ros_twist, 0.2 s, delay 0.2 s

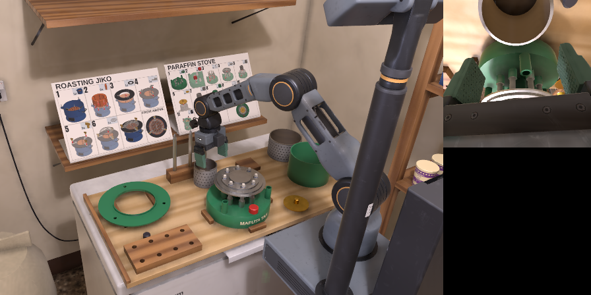R 557 143 141, -14 -4 -99, 27 -96 0, 94. Base. Camera -493 789 925, 72 -47 -52, -52 -85 5

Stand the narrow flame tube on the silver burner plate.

twist: {linear: {x: 0.041, y: 0.005, z: -0.022}, angular: {x: 0.04, y: -0.16, z: -0.12}}
gripper: {position: 0.094}
cmd_vel: {linear: {x: 0.000, y: 0.000}, angular: {z: 0.00}}
